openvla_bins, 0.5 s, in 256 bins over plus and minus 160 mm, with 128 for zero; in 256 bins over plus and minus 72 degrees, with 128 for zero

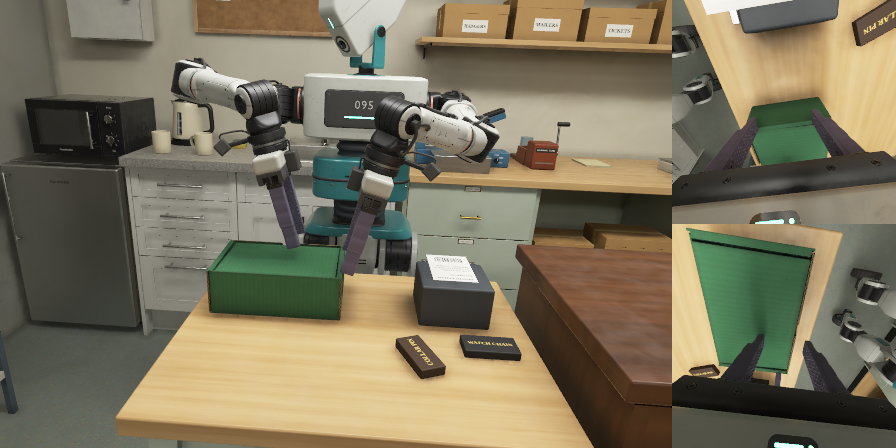R -78 20 891, 24 93 29, 7 -32 95, 66. L 25 58 843, -30 90 32, -6 32 -94, 92. Base. Camera 417, 3 -95 -32

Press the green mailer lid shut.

123 110 81 128 165 144 0 130 121 125 128 128 128 184 128 128 128
